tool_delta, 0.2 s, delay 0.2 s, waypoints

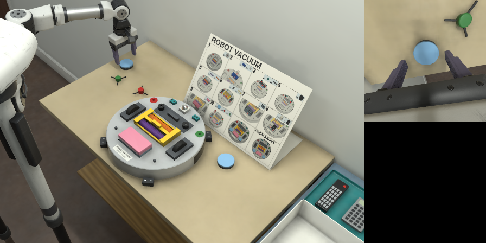R -239 1060 1406, 0 100 0, -71 0 -70, 78. Base. Camera 1906, 0 72 70, 100 0 0

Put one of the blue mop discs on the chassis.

R500502509500499501500 B500500500
